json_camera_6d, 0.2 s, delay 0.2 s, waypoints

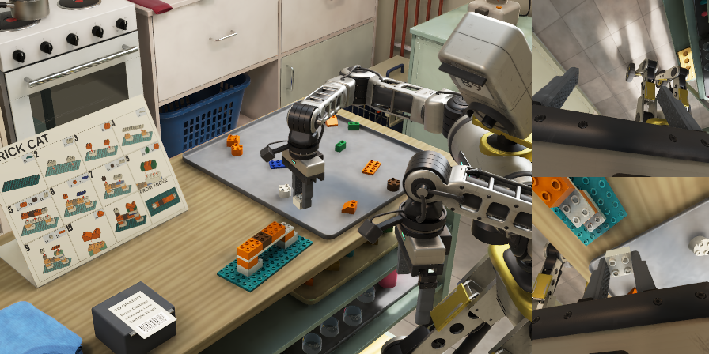R 84 50 1826, 1 85 52, -48 -46 75, 30. L 230 178 1238, 0 85 52, -9 -52 85, 110. Base. Camera 1081, 0 -85 -52
{"right": {"position": [0.084, 0.050, 1.826], "rotation": [-0.877, 0.255, -0.407, -0.480, -0.456, 0.749], "gripper": 0.030}, "left": {"position": [0.230, 0.178, 1.238], "rotation": [-0.996, 0.046, -0.075, -0.088, -0.520, 0.850], "gripper": 0.110}, "base": [0.000, 0.000, 0.000]}

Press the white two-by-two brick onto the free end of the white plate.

{"right": {"position": [0.055, 0.057, 1.776], "rotation": [-0.718, 0.366, -0.592, -0.696, -0.377, 0.611], "gripper": 0.000}, "left": {"position": [0.229, 0.178, 1.238], "rotation": [-0.996, 0.046, -0.075, -0.088, -0.520, 0.849], "gripper": 0.110}, "base": [-0.001, 0.000, 0.000]}
